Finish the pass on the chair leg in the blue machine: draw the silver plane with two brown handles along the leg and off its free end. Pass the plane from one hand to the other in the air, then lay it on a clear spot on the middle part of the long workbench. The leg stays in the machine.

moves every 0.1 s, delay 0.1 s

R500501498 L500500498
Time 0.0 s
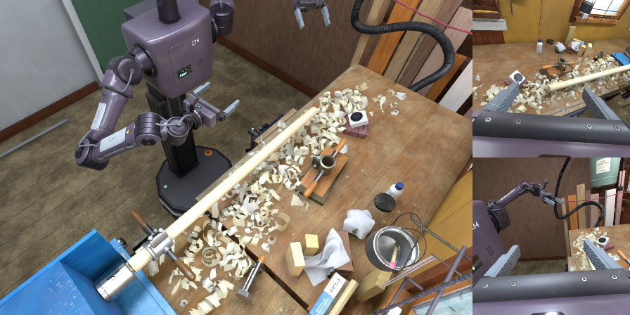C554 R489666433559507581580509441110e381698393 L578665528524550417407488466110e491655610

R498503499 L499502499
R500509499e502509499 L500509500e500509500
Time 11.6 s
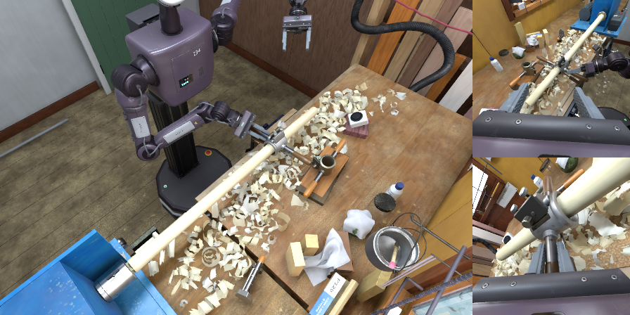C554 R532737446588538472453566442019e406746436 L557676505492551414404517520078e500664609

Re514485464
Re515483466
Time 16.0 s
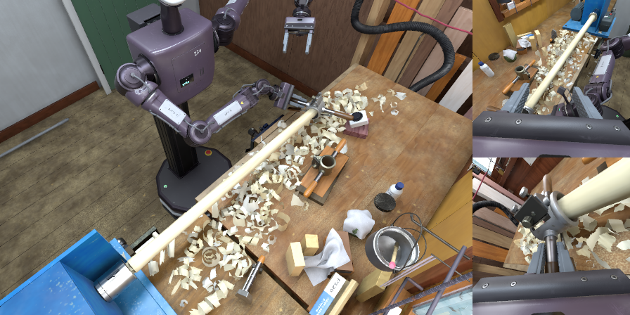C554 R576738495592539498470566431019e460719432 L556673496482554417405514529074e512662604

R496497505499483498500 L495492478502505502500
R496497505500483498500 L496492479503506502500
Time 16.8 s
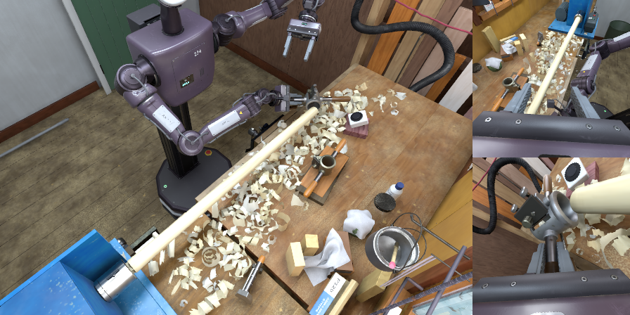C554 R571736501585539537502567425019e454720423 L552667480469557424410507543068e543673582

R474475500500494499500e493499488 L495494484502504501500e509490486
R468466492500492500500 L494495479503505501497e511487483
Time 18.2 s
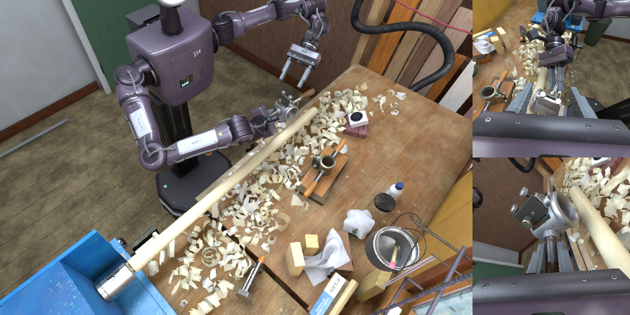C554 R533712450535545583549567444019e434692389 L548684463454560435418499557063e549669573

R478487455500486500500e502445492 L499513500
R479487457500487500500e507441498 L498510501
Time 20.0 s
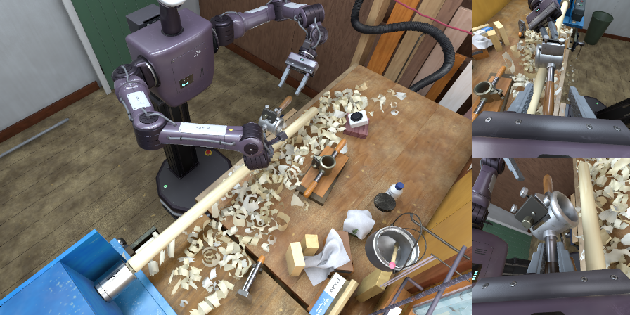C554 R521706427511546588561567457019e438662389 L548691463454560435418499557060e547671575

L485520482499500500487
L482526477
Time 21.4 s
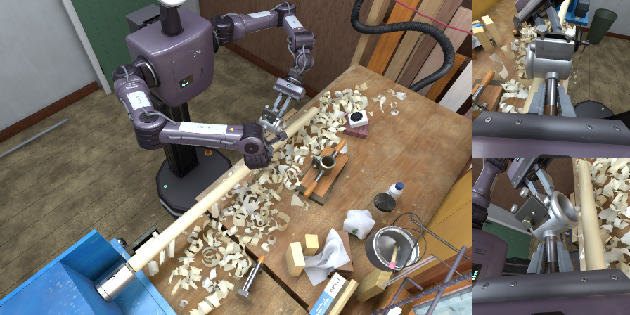C554 R521706427511547587560567457019e438661389 L537708447455560434418500557019e552675567

hold
R499498501503500498525
hold
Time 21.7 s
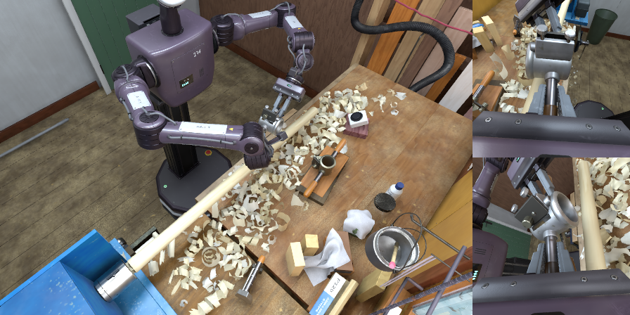C554 R521706427510547588560567457019e438662389 L537708448455560434418500557019e552675567

hold
hold
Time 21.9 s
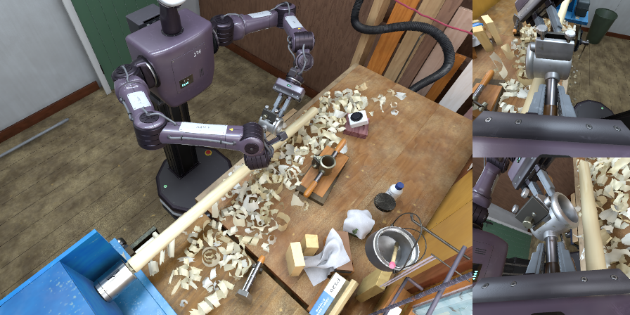C554 R521705427511546588561567458036e438662389 L537709448455561435418499557019e552675567

hold
R498500499500500500500
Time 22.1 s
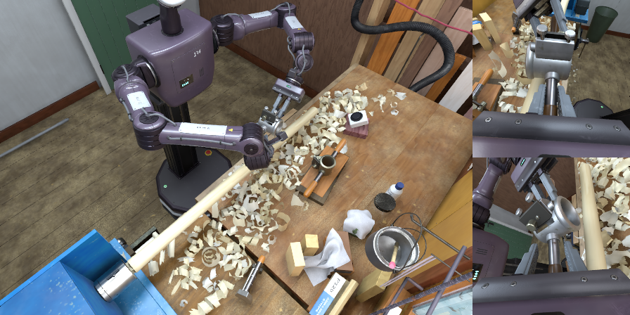C554 R521705427511545589561567458044e438662389 L537709448455561435418500557019e552675566

R497497494500500500504
R496492484e501483504
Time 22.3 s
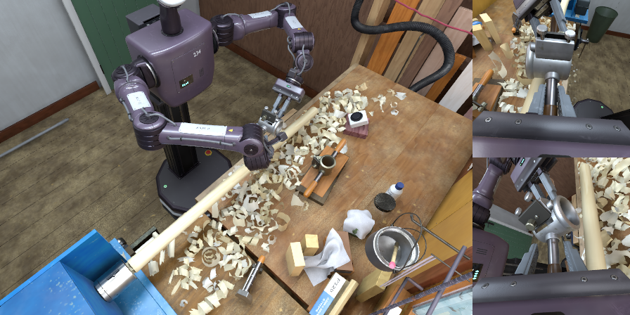C554 R521705426511545588561567458048e438662389 L537709447455561435418500557019e552675566

R494484472500500500508e503472509 L498497500498500501500
R493476462e507467514 L498497500
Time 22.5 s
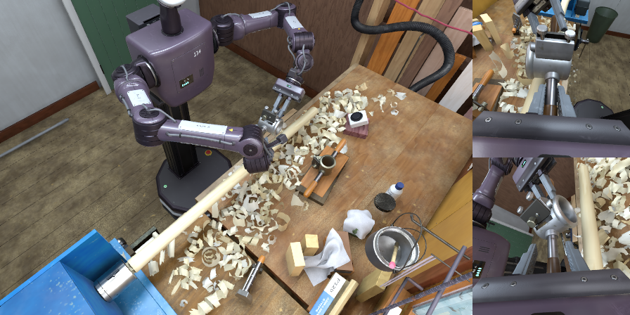C554 R521703422511545589561567458054e438659390 L537708447455561435418500557019e552675567

R493471458500500500506 L504497500498498501500
R493468459e503479510 L514498499498494501500
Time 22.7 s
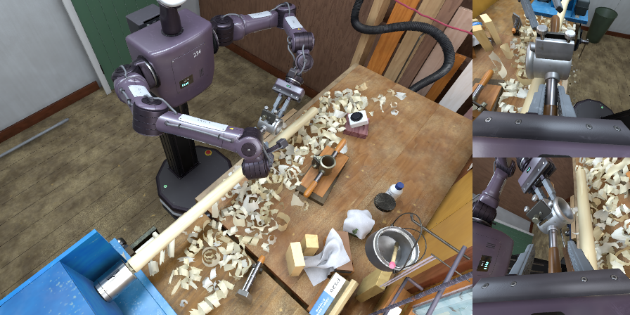C554 R520697412511545589561567458062e439651392 L537708447455561435418500557019e552675567

R494472466500500500504e499489504 L526500498498490501500
R494480475e499496501 L536500497498486501500
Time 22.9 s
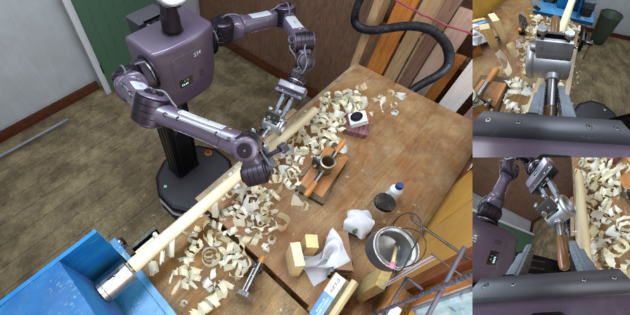C554 R518690403511545588561567458066e440646395 L541709447459561432415500552019e551675567

R496488485 L542500496497483500500
L545500497497483500500
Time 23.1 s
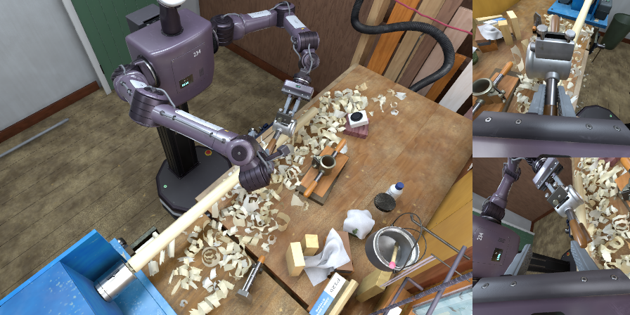C554 R517686398511545589561567458066e439645395 L553710446470560426407501538019e550675569

L546500498498483500500
R498500501 L547500498498482500500
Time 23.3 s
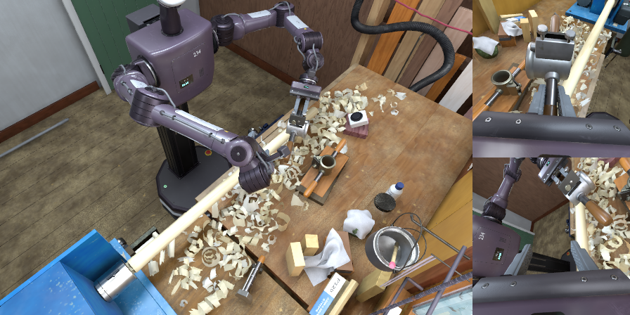C554 R518686398511545588561567458066e439645395 L561710446478560423404501529019e550676570

L546499497497482500500
R497499500 L545499497497482500500
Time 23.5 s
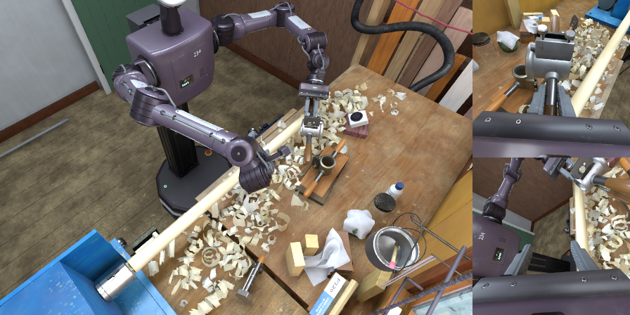C554 R518686398511545589561567458066e439645395 L572711445489560421401501514019e550676570

L545500497497482500500
L545499498497483499500
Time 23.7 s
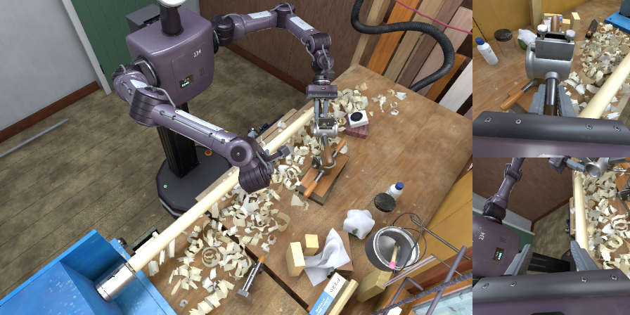C554 R518686398511545589561567458066e439645395 L583712444500559419400501500019e551676569

L546499498497483499500e504498493
L546499498497482499500e504499491
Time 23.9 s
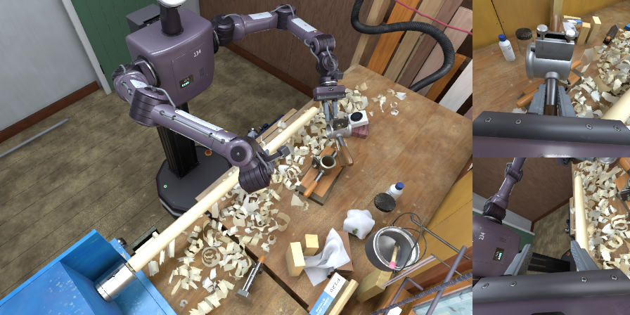C554 R518686398511545589561567458066e439645395 L593712444511559420401501487019e551677567

L546498498497482499500
L545499499497483499500
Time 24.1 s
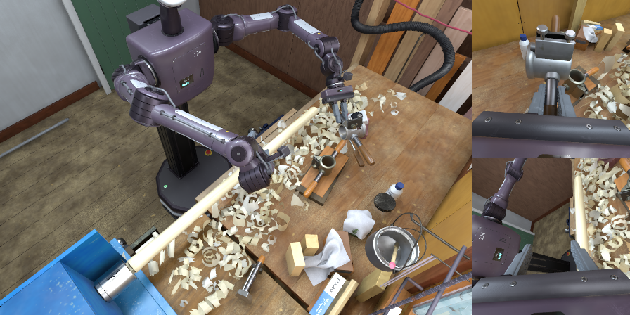C554 R518686398511545589561567458066e439645395 L604713444523558422404501472019e553677565

L545498499497483498500
L545498499498482498500
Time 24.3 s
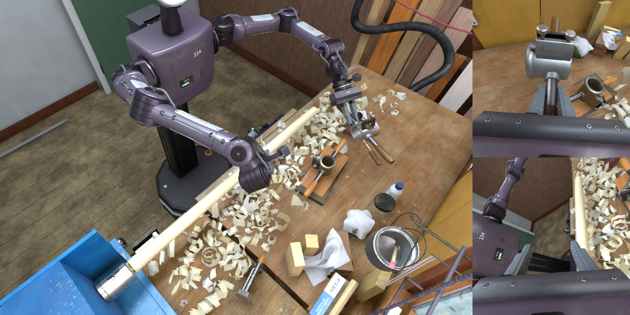C554 R518686398511545589561567458066e439645395 L615714444533558425408500460019e554677561

L545499499498482499500
L545501499497482499500
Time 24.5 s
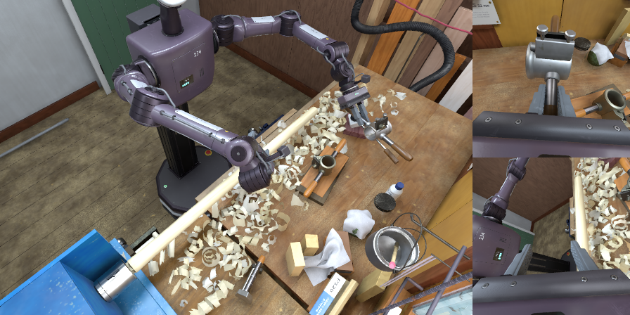C554 R518686398511545588561567458066e439645395 L626715443544558431415501447019e555678557

L542510498497484498500
L535524496498488498500
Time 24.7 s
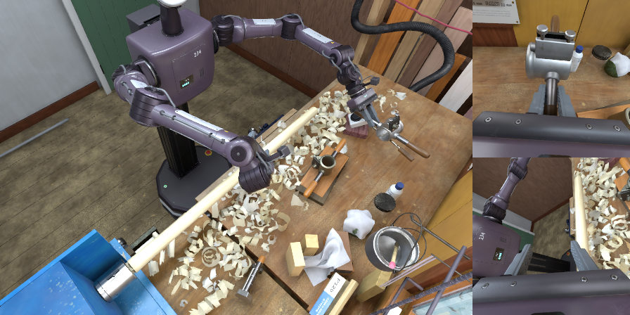C554 R518686398511545588561567458066e439645395 L636717443553557437424500436019e557679551

L525535494498492498500
L514538494
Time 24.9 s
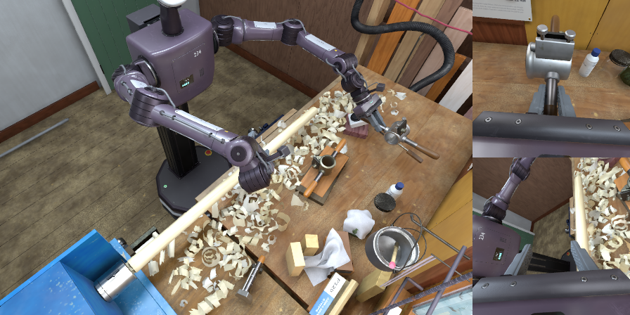C554 R518686398511545588561567458066e439645395 L644724442558557442429500429019e558681545

L505533494499499498500
L501523496
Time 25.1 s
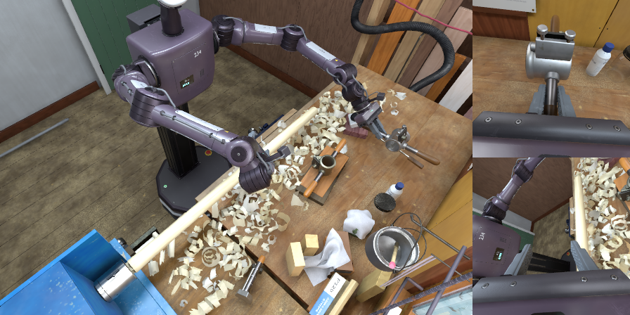C554 R518686398511545589561567458066e439645395 L647735441559557443431500428019e557686539

L498512496
L498503499
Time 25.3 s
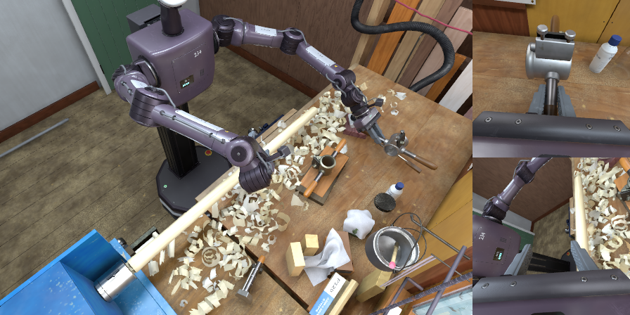C554 R518686398511545589561567458066e439644395 L648739441559557443431500428019e557687538

hold
hold
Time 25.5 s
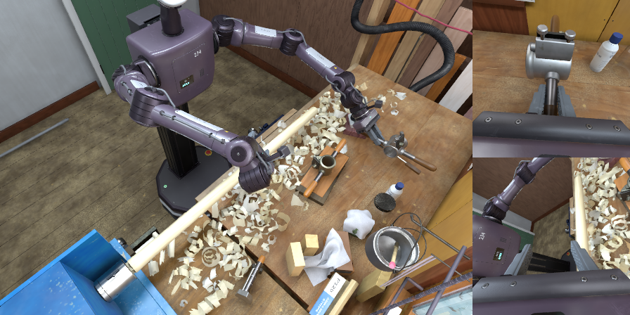C554 R518686398511545589561567458066e439644395 L648740440559557443431500428019e557688537

L498496500
hold
L498494499
R497500501 L498493500
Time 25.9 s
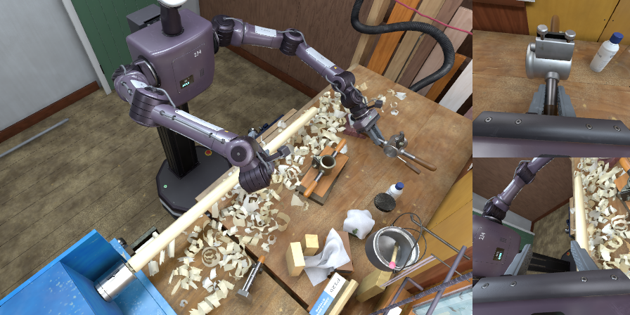C554 R518686398511545589561567458066e439644395 L648740440559557443431500428019e557688537

L498494500
hold
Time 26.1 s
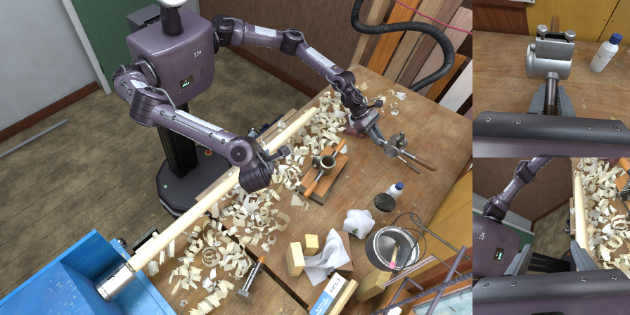C554 R518686398511545589561567458066e439644395 L647739440559557443431500428019e557687537

hold
L499508499
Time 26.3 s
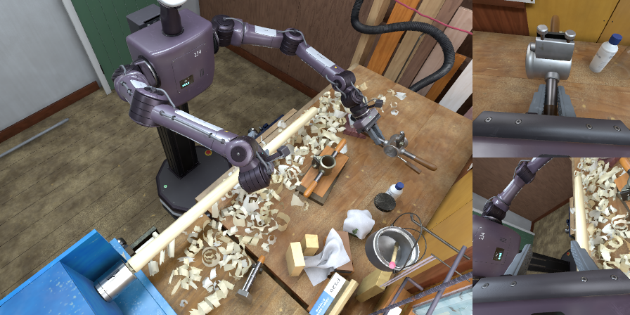C554 R518686398511545589561567458066e439644395 L648739440559557443431500428019e557687537

L499521498
L498530498
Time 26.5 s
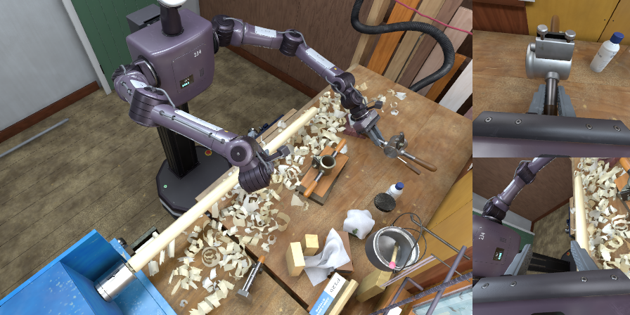C554 R517686398511545589561567458066e439644395 L648742440559556443431500428019e557688536

L499527497
R497499500 L499522499
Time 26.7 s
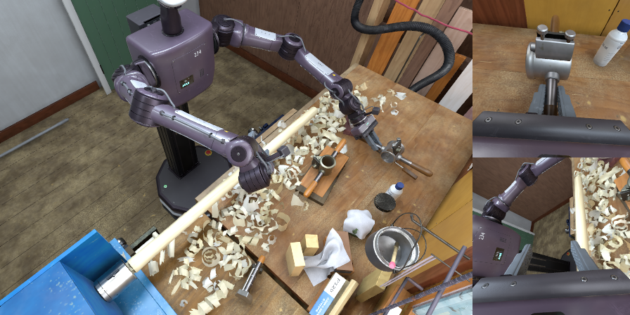C554 R518686398511545589561567458066e439644395 L648750439559557443430500428019e556691534

L498514499
L498509500
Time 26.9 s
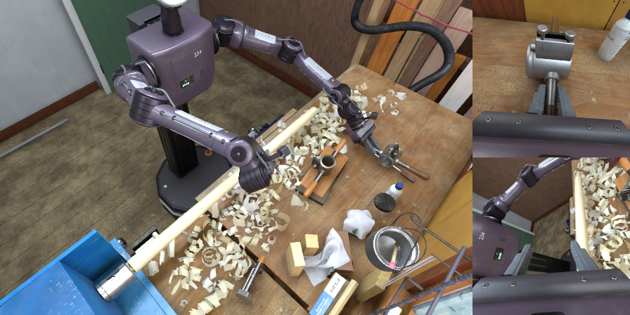C554 R518686398511545589561567458066e439644395 L648755438560556442431500428019e555694531

L497509501
L498504501
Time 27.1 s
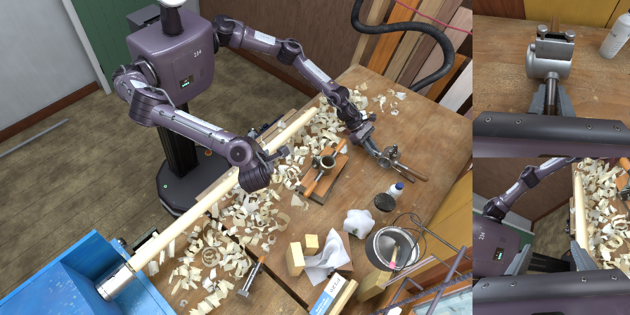C554 R517686398511545589561567458066e439644395 L648757439560556442431500428019e555695530

hold
hold
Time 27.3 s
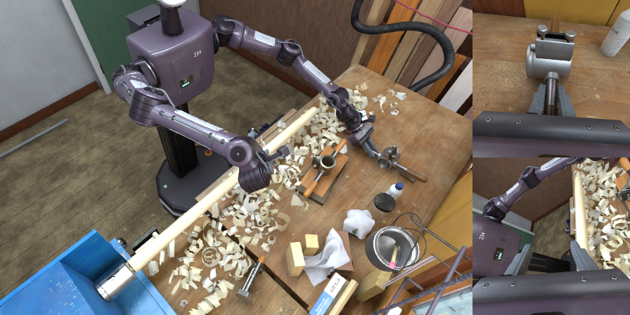C554 R517686398511545589561567458066e439644395 L648758439560556442431500428019e555696530

hold
hold
L498498501
hold
hold
L498498501500500499520
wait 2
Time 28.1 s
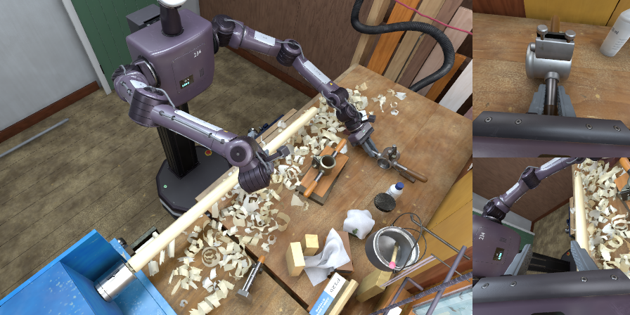C554 R517686398511545589561567458066e439644395 L648758439560556442431500428019e555696530

L498498501499500499500
hold
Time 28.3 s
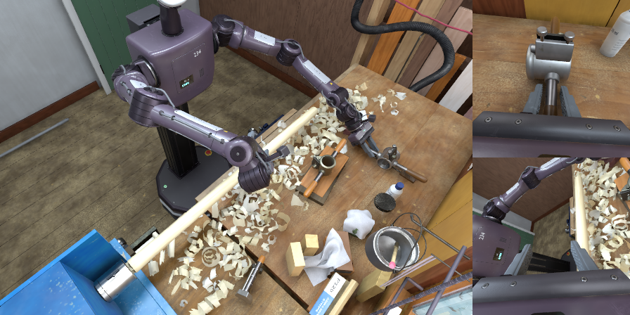C554 R517686398511545589561567458066e439644395 L648758439560555442431500428037e555696530

hold
L496495502
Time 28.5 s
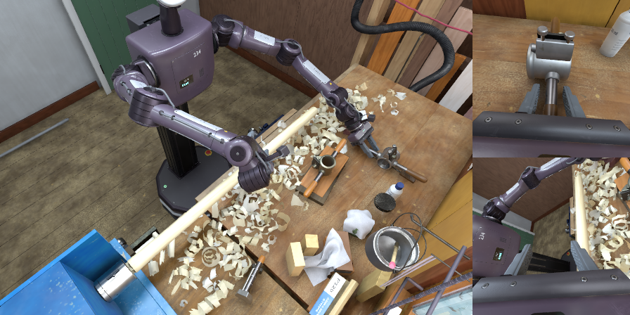C554 R517686398511545589561567458066e439644395 L648758439560555442431500428039e555696530

L492485506
L488476511
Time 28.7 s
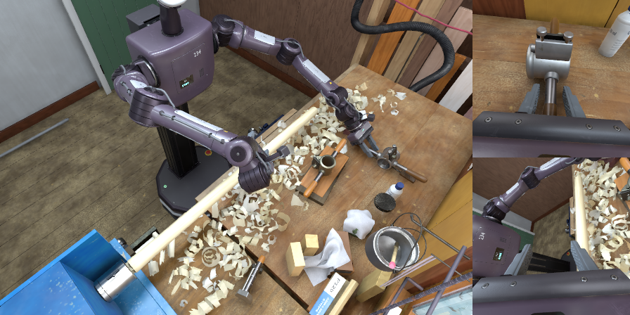C554 R517686398511545589561567458066e439645395 L647757440560555442430500428039e555696532

L485472513
L484467514500500500510
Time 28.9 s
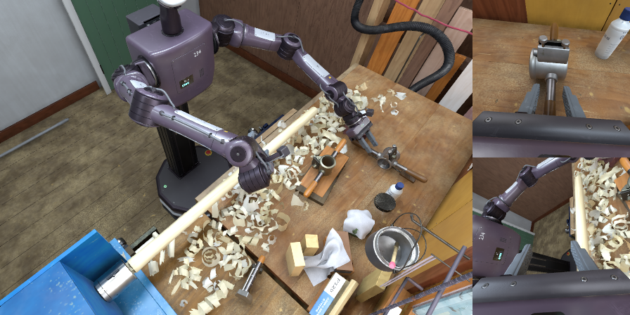C554 R517686398511545589561567458066e439645395 L644751442560555442431500428039e556693538

L483460515
L482457516500500500518
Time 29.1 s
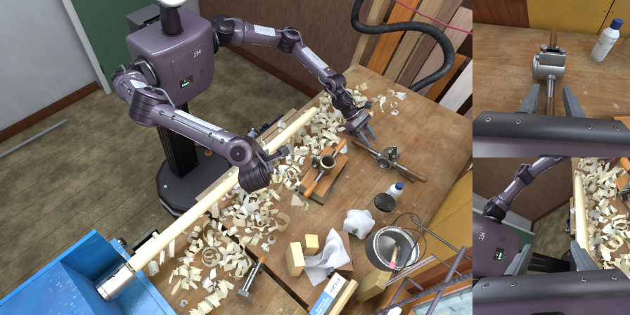C554 R517686398511545589561567458066e439645395 L641743446560555442431500428039e556690545

L481456516e497479528
L483462514500500500521e497482521
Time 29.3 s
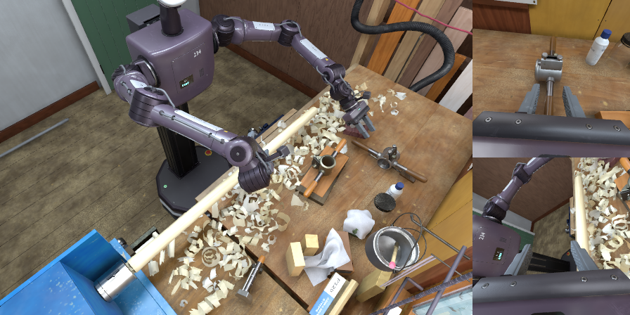C554 R517686398511545589561567458066e439645395 L637734449561555442431500428043e556687552

L488471511e497490514
L493483506
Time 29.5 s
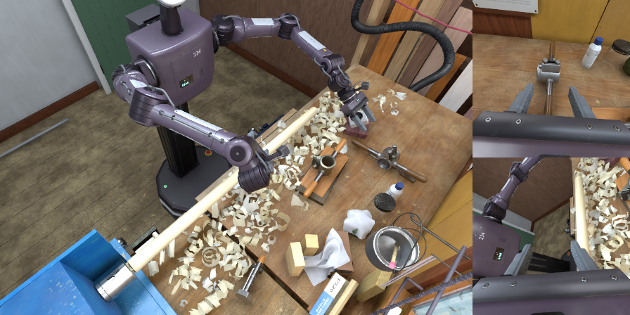C554 R517686398511545589561567458066e439644395 L634726452561555442431500428060e555682558

L496492502
hold
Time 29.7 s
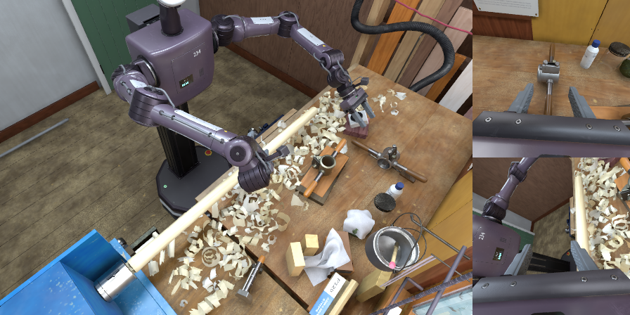C554 R517686398511545589561567458066e439645395 L633723453560555442431500428060e554681560

hold
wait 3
L499501499
